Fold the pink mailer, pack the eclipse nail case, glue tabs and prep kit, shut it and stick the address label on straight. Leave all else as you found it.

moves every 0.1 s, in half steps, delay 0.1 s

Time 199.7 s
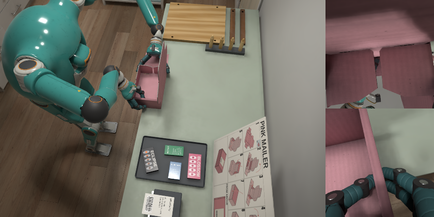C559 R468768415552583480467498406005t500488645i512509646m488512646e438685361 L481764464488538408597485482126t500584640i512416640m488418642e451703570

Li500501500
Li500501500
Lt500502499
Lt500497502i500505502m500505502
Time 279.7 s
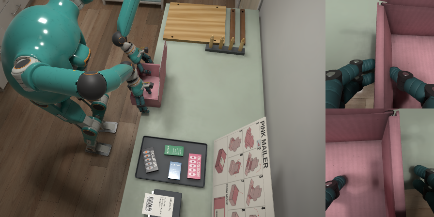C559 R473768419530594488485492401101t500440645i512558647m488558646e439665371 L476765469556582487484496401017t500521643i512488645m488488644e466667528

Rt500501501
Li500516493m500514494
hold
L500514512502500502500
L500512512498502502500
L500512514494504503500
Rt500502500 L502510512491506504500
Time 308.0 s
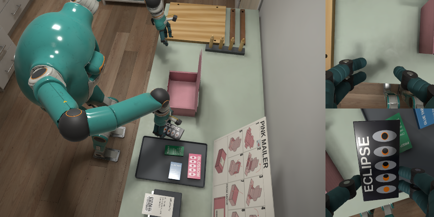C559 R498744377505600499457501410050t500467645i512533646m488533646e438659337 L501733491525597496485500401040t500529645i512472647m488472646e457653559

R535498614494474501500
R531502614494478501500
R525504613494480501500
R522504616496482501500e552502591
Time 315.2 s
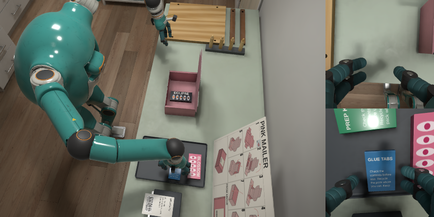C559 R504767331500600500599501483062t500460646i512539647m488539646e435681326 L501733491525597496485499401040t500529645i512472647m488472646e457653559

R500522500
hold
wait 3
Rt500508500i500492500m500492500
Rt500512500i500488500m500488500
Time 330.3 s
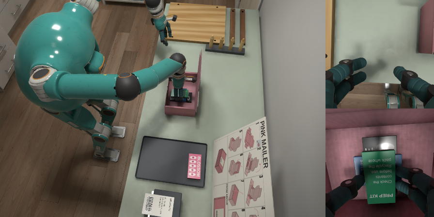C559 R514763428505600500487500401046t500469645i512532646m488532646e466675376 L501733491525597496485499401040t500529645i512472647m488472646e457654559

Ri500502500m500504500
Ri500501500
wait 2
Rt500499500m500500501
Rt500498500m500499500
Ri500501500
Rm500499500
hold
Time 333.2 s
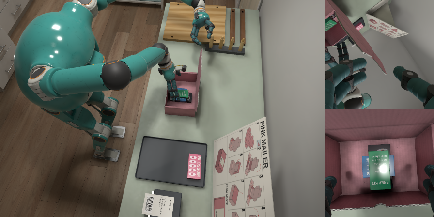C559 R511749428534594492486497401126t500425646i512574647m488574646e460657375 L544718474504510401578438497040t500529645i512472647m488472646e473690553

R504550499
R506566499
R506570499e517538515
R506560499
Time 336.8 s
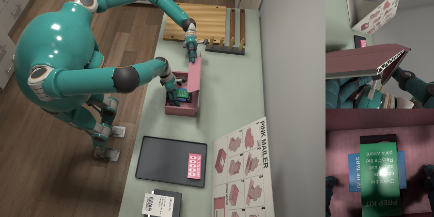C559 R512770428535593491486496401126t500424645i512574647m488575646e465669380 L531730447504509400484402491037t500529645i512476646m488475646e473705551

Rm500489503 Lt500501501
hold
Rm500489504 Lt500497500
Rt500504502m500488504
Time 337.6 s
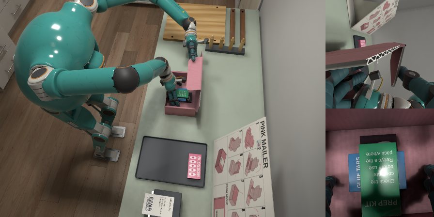C559 R512770428535593491486496401126t500424645i512574647m488575646e465669380 L532725448504509401488401490045t500532646i512470646m488470646e473701553

R498506500502500498500t500505502 L513450587501500516500e478450538
R492480501498500490500m500487504 L517454603503502518500t500501500e479454532
R486446500497500480500 L518460594508510513500t500501500
R480410499495502468500t500500499m500500501 L516472558519522491500
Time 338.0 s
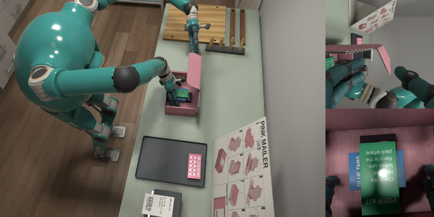C559 R512766428540591490486495401125t500428647i512574647m488565649e464664380 L535715467502512401500401488045t500531646i512470646m488470646e469691559

R478408500495502468500t500497499m500508498e472428503 L512488522522528474500
R488446500497500482500m500509497 L507498505515520481500
Rm500506497
L502502500
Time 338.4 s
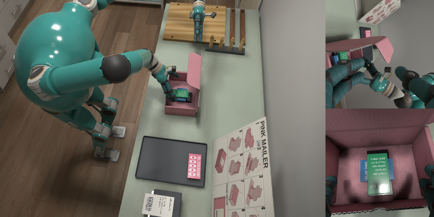C559 R509751428556582488485495401126t500425646i512574647m488571648e460655380 L537712473489524404486404477045t500532646i512470646m488469646e473688554

Rm500502499
hold
hold
L500502498
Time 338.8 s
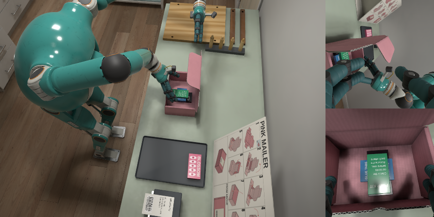C559 R509751428555582487484495401126t500425646i512574647m488574646e460655380 L537712473489524404486404477045t500532646i512470646m488469646e473688554

L498504498
L498502498
L500500500500500498500
hold
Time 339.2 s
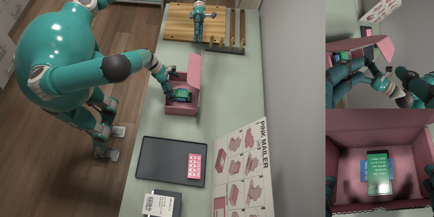C559 R509751428555582487484495401126t500425646i512574647m488574646e460655380 L536712472489524404485404477045t500532646i512470646m488469646e473688554

R498502498t500501499i500498500m500498500
R480482475498492502500t500510499i500490500m500489500 L504500499508510488500
R454456441497478505500t500511499i500488500m500488500 L510498498519526468500
R441444415495464509500t500511500i500489500m500489500e426438389 L511494492525534457500
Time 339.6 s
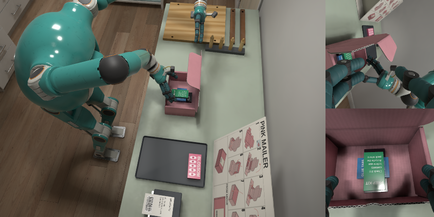C559 R504747422555583491492494400114t500434646i512565647m488564647e455650372 L537712473484532407472408473045t500532646i512470646m488469646e475687550

R441448402495456517500t500508500i500489500m500489500e410454373 L509498490527536455500
R457450412493452517500t500507500i500489500m500488500e407482372 L507498493525534457500
R479448426490450514500t500506500i500489500m500488500e413496395 L509498492524532461500
R495448436490448510500t500506500i500489500m500489500e421504418 L509500492522530462500
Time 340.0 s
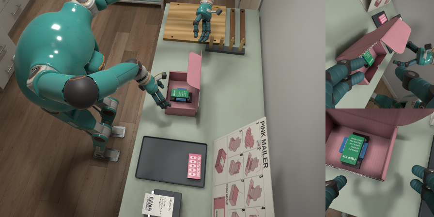C559 R494735403546589504528490405091t500443646i512552647m488551647e436644345 L539712471475556421437428469045t500532646i512470646m488469646e481681537

R504446442489448508500t500507500i500489500m500488500e433518428 L507500493522528462500
R511444443489448506500t500508500i500489500m500488500e449536436 L505498493522528462500
R517444442489446508500t500509500i500488500m500488500e462544445 L507498491524532461500
R527446441489444508500t500509500i500488500m500488500e480534467 L506500489526534459500
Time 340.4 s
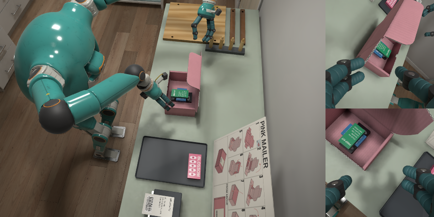C559 R496723391536592514564487424069t500452646i512539647m488537647e424651331 L540712470479575437414456477045t500532646i512470646m488469646e482675531

R552452447493442509500t500509500i500488500m500488500 L507500491523532458500
R578460458502442512500t500509500i500489500m500495500 L507498493521532458500
R589478477508452513500t500511500i500494500m500494500 L505502495519526466500
R592492491512466510500t500512500i500496500 L503500495514518477500
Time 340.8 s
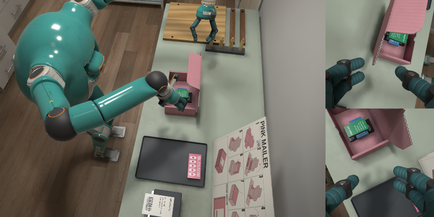C559 R511715382519594528590495456047t500463646i512526647m488527647e432656333 L542713468491589455401487493045t500532646i512470646m488469646e481669529

R591500497512474508500t500512500 L503500495511514482500
R581502499511478506500t500506498i500493498m500493498
R567502499511482506500t500503500i500499500m500499500
R540500497t500502500m500501500 L500500502500500500500
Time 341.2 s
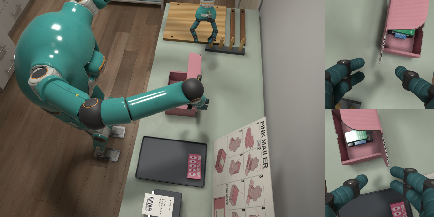C559 R528715383506592539596505473031t500473645i512522646m488521646e450665347 L542713468496592460400495499045t500532646i512470646m488469646e481667529

R514500498
hold
R500500498
hold
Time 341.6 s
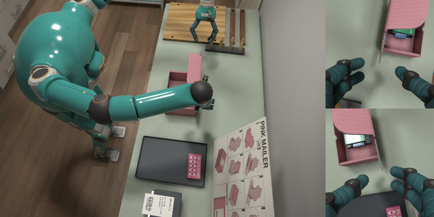C559 R529715382506592540596505473032t500475645i512523647m488524646e452665349 L542712468496592460400495499045t500532646i512470646m488469646e481667529

R502500500500500500500 L500502500
R503510504t500505500i500496500m500495500 L499510494t500491500i500508500m500508500
R504528513500500502500 L498528486500500502500t500488500i500511500m500511500
R507544519501500504500t500501500i500499500m500499500e514512514 L497542480501500504500t500497499i500502500m500501500
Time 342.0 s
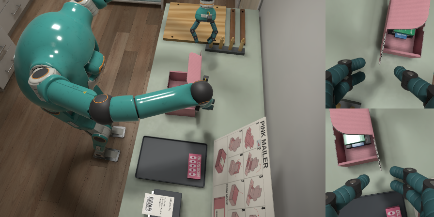C559 R530717384506592540596506473026t500478645i512521647m488521647e453667349 L542715466495592460400494499033t500525646i512475646m488475646e481668529

R510548521501498506500t500506498i500494498m500495499 L498548478501498506500t500489496i500509498m500509498e508514485
R510546521t500501500i500499500m500499500 L498550478501498506500t500499500i500501500m500502500
R508546521501500504500t500505499i500496499m500496499 L498544478501498504500t500489497i500509498m500509498
R505536515501500504500t500498501i500501501m500500501 L497536484t500501502i500501501m500500501
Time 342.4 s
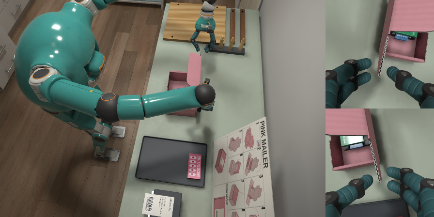C559 R531728388502592540596510474020t500481645i512518646m488518646e456671353 L541726461492592461400490498021t500519644i512480646m488480646e483672525

L499514494t500496499i500504499m500503499
R500502502t500498501 Lt500489496i500510497m500510497
Lt500503501i500499501m500499501
Lm500497502
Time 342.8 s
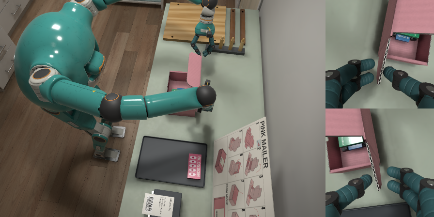C559 R532730389501591541596510474022t500480646i512519647m488519647e457672354 L541728461492592461401490498007t500511642i512487644m488487644e483673525

hold
hold
R500498500 L500500502
hold
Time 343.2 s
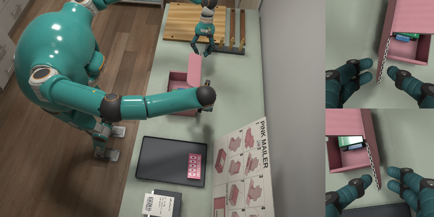C559 R532730389501591540596510474022t500480646i512519647m488519647e457672354 L541728461492592461401490498021t500520645i512482647m488482646e483673525

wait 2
Rt500505500i500494500m500494500 Lt500496500i500505500m500505500
hold
Rt500505500i500494500m500494500 Lt500496500i500505500m500505500
Rt500505500i500494500m500494500 Lt500496500i500505500m500505500
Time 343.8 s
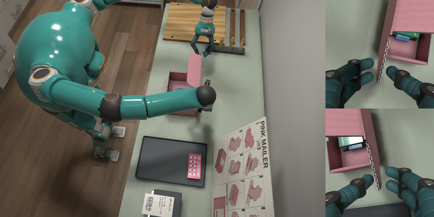C559 R532730389501591540596510474013t500484646i512514647m488514647e457672354 L541728461492592461401490498014t500517645i512485647m488485647e483673525

Rt500505500i500494500m500494500 Lt500496500i500505500m500505500
Rt500505500i500494500m500494500 Lt500496500i500505500m500505500
Rt500505500i500494500m500494500 Lt500496500i500505500m500505500
Rt500505498i500496498m500495498 Lt500496500i500505500m500505500
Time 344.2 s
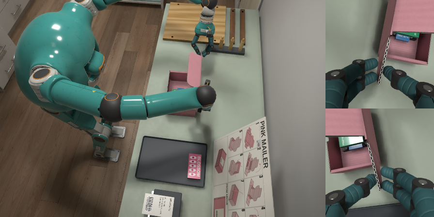C559 R532730389501591540596510474003t500489646i512508647m488509648e457672354 L541728461492592461401490498005t500512645i512491647m488490647e483673525

Rt500515492i500489494m500487493 Lt500498501i500505500m500501500
Rt500524485i500483490m500480488 Lt500491496i500507497m500508496
Rt500526484i500482490m500478488 Lt500481490i500513493m500516492
Ri500482490m500478488 Lt500474483i500519488m500521488
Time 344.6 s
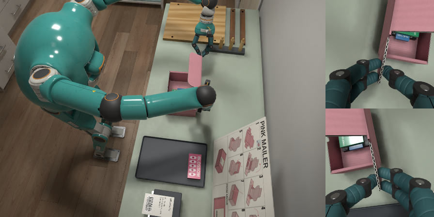C559 R532730389501591540596510474000t500491645i512504645m488507646e457672354 L541728461492592461401490498000t500510645i512495646m488492647e483673525

Lt500476485
Lt500475485i500519490m500522489
hold
hold
R494500501500512500500 L494498501500490502500
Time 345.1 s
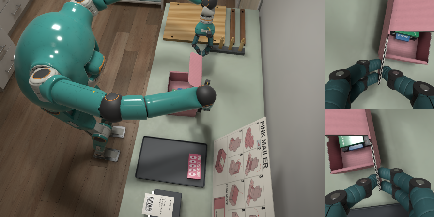C559 R532730389501591541596510474000t500492645i512504645m488507646e457672354 L541728461492592461400490498000t500508644i512496646m488493646e483673525

R488498502498522500500 L488498500502478502500
R484496503498526500500 L484496501502472500500
R485496505498530500500 L484498501502470500500
R478496512496546503500 L477498496504454499500
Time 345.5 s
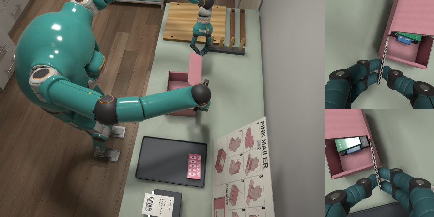C559 R529730390508592538591510459000t500492645i512504645m488507646e452668348 L539727461498592461402490482000t500508644i512496646m488493646e481670531

R473496519496560503500 L468496489506440499500
R473496523496556499500 L467494487504444497500
R480496524497546496500e478456500 L475496484501454496500e485462505
R484498523498538498500e483458509 L479498483501460496500e487462496
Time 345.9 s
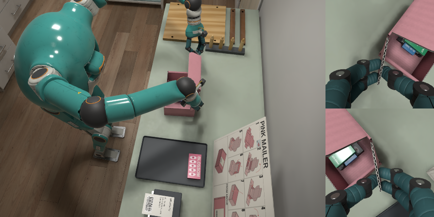C559 R524729392522593528567507426000t500492644i512505645m488507646e445658344 L533727460514593467417493445000t500508644i512496646m488493646e477662536

R484498523498536498500 L479498483501464496500e490464488
R486498525499536496500 L479498481501464494500e491468485
R486500525499536494500 L480500479501464494500
R486502525499534494500 L482500479501464494500
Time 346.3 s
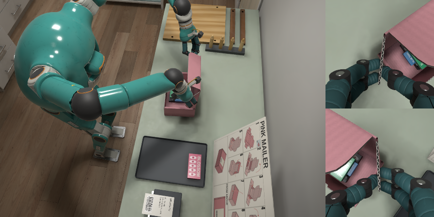C559 R521729396531593519544504410000t500492644i512506646m488506646e442650347 L529727457526593474436497423000t500508644i512495646m488494646e474655533

R488502526499534492500 L482502479501466492500
R488502524499532492500i500479489e501472530 L482502479498468490500
R488504524498530490500e502482522 L483504481496470489500i500522488m500520489
R488506524500530488500e505490517 L483504481496470487500
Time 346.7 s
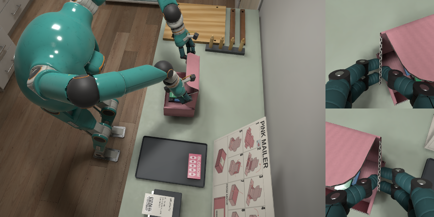C559 R518730400540591508519500402000t500492644i512507646m488505646e442644353 L526728454537591483458500409000t500508644i512494647m488495646e474650528

R488508524500528486500e509496517 L483506481497472484500
R479516522498526478500i500478488m500481490e510504511 L477514482496474476500
R469524519497524468500e513512506 L467522485492476467500
R466532516497514460500e518524501 L464528492491486459500m500518490
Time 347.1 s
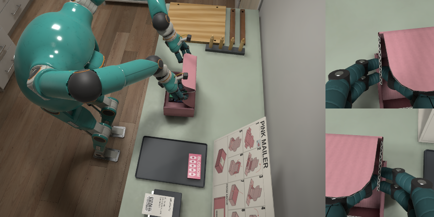C559 R514732403555584496496498400000t500492644i512507646m488505646e444644355 L521730451554584490479502402000t500508644i512494647m488495646e473646520

R466538512495502456500e528552487 L465532498492498455500
R467542510492498455500e541572489 L465538498494502454500
R473544509494498454500e550578508 L471538497494502454500
R481538507496498462500e546568519 L477534496496502462500
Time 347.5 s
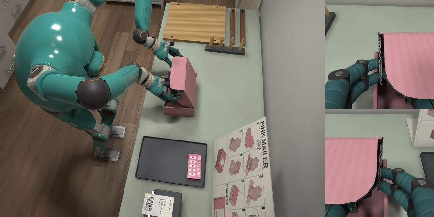C559 R506739405582557491492497400000t500492644i512507646m488505646e451657354 L513738452581558489485503401000t500508644i512493647m488495646e478652512

R487530506495498472500 L485524494495502472500
R493520505497498484500 L491514495497502482500
hold
L499500494
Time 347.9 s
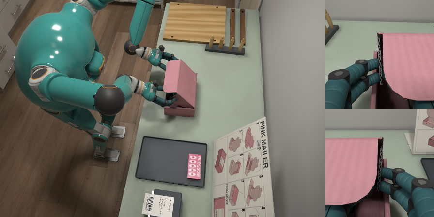C559 R505742405589546491492498400000t500492644i512507646m488505646e456664356 L511741452588546488485503401000t500508644i512493647m488495646e481659506

hold
Rt500522487i500479490m500483491 Li500524487m500518491
Rt500510495i500490496m500492496
Rt500499500i500500501m500501500
Rt500498500i500502500m500502500
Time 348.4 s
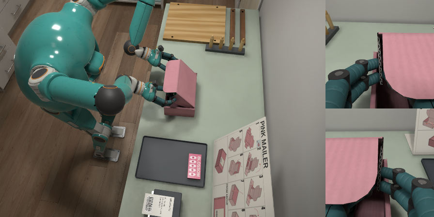C559 R505742406589546492492498400000t500491645i512508646m488506646e456664356 L511741452588546488485503401000t500508644i512493647m488495646e481659506

Rt500497500i500502500m500503500
Rt500497500i500502499m500503500
Rt500490500i500508499m500512500
Rt500482501i500519499m500521500
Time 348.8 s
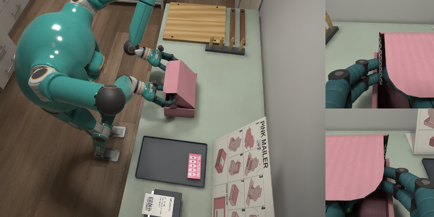C559 R505743406589546492492497400010t500486645i512514646m488511646e456664356 L511741452588546487484503401000t500508644i512494646m488495646e481659506

Rt500484501i500521499m500526499
Ri500519499m500522499
R500500500i500505500m500511499
Rt500498500i500497501m500498501
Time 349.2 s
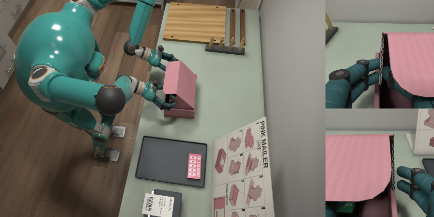C559 R505743406589546492492497400048t500470646i512534646m488537645e456664356 L511741451588546487484503401000t500508644i512495646m488495646e481659506

Rm500493501
hold
hold
Rm500498500
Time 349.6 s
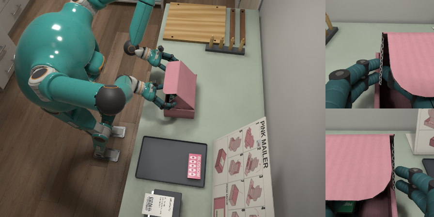C559 R505743406589546492492497400044t500470646i512530647m488530646e456664356 L511741451588546487484503401000t500508644i512495646m488495646e481659506

hold
R484500499499500508500
R459498499499496518500
R450490478499490531500
R453484451497486543500
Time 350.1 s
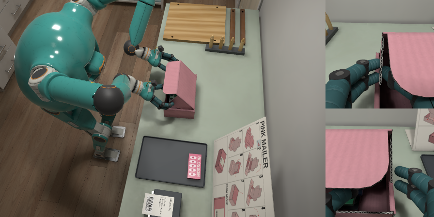C559 R499743405584554493495495400043t500470646i512530647m488530646e451659351 L511741451588546487484503401000t500508644i512495646m488495646e481659505

R471474436495482545500e388438411
R491464435493482544500e391446429
R506454438491482540500
R523438458488486535500e448460491
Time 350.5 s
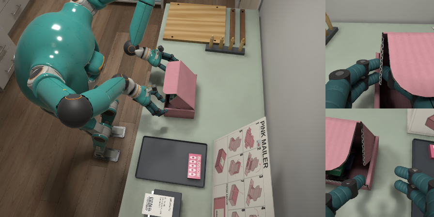C559 R493737391562578499509491401043t500470646i512530647m488530646e428647336 L511741451588546487484503401000t500508644i512495646m488495646e481659505

R539426477483490531500e487476508
R543428493479484532500e517494515
R537436512479468534500e533496527
R527448530483454533500
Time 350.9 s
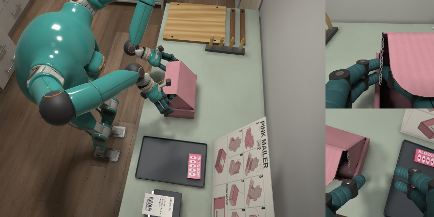C559 R501722387542591494525482405043t500470646i512530647m488530646e430644340 L511741451588546487484503401000t500508644i512495646m488495646e481659505

R520466545487446529500
R511484553492442526500
R508490558494440525500
R506494560496440523500
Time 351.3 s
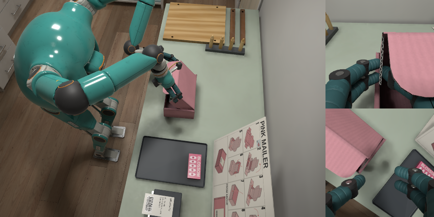C559 R504715397522598499564485425043t500470646i512530647m488530646e439644348 L511741451588546487484503401000t500508644i512495646m488495646e481659505

R504498560498440523500e544512547
R504498560498440523500
R504496558497442521500
R503496552497448519500
